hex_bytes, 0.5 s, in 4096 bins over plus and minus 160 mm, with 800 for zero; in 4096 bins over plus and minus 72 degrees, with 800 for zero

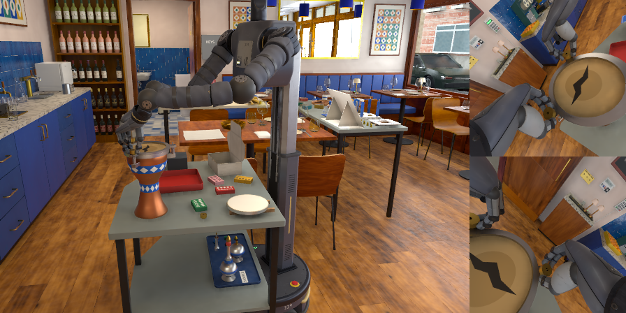R -420 372 1432, 0 100 0, -96 0 -29, 19, tips 15 30 124, 24 64 125, 6 64 124, -10 40 63, -21 39 57. L -369 372 1261, 0 100 0, 87 0 -49, 18, tips 16 -31 123, 24 -64 124, 5 -63 124, -10 -40 62, -21 -39 56. Base. Camera 666, 0 30 95, 100 0 0

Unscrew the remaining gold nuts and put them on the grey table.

7F380A8047F87FD2D7F237EB73F85B81786882B80285C8308028087CA7F88077DB80C7F87F58048012DCF517D79148A881076384280A77384D8027F67D77FA7F27D3800800800
